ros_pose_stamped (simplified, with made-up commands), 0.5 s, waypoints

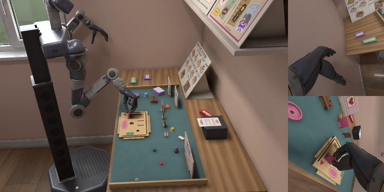R 310 -334 864, -32 -39 -86, 91 -38 -16, 1, tips 15 38 124, 24 54 125, 6 54 125, -10 42 57, -21 41 53. L 367 368 1090, 0 0 -100, -100 0 0, 96, tips 15 12 123, 21 -106 124, 4 -106 125, -13 -107 122, -28 -104 102. Base. Camera -133 -1566 1697, 35 80 -49, 90 -42 -4
right_pose: {position: {x: 0.3097, y: -0.3343, z: 0.8642}, orientation: {x: 0.792, y: 0.551, z: -0.251, w: 0.073}}
right_gripper: {position: 0.0011}
right_thumb: {thumb_x: 0.0153, thumb_y: 0.0382, thumb_z: 0.1243}
right_index: {index_x: 0.0238, index_y: 0.0542, index_z: 0.1252}
right_middle: {middle_x: 0.0062, middle_y: 0.0544, middle_z: 0.1253}
right_ring: {ring_x: -0.0103, ring_y: 0.0422, ring_z: 0.0573}
right_little: {little_x: -0.0213, little_y: 0.0411, little_z: 0.0525}
left_pose: {position: {x: 0.3671, y: 0.3680, z: 1.0902}, orientation: {x: 0.707, y: -0.707, z: 0.000, w: 0.002}}
left_gripper: {position: 0.0960}
left_thumb: {thumb_x: 0.0151, thumb_y: 0.0120, thumb_z: 0.1231}
left_index: {index_x: 0.0211, index_y: -0.1057, index_z: 0.1242}
left_middle: {middle_x: 0.0040, middle_y: -0.1062, middle_z: 0.1253}
left_ring: {ring_x: -0.0125, ring_y: -0.1069, ring_z: 0.1215}
left_little: {little_x: -0.0281, little_y: -0.1044, little_z: 0.1022}
base: {forward: 0.0000, left: 0.0000, turn_left: 0.000}

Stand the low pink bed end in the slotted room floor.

right_pose: {position: {x: 0.3037, y: -0.3295, z: 0.8618}, orientation: {x: 0.804, y: 0.541, z: -0.199, w: 0.145}}
right_gripper: {position: 0.0000}
right_thumb: {thumb_x: 0.0163, thumb_y: 0.0453, thumb_z: 0.1217}
right_index: {index_x: 0.0230, index_y: 0.0506, index_z: 0.1240}
right_middle: {middle_x: 0.0064, middle_y: 0.0509, middle_z: 0.1242}
right_ring: {ring_x: -0.0106, ring_y: 0.0426, ring_z: 0.0568}
right_little: {little_x: -0.0208, little_y: 0.0410, little_z: 0.0526}
left_pose: {position: {x: 0.3670, y: 0.3682, z: 1.0904}, orientation: {x: 0.707, y: -0.707, z: 0.000, w: 0.001}}
base: {forward: -0.0001, left: -0.0001, turn_left: 0.000}
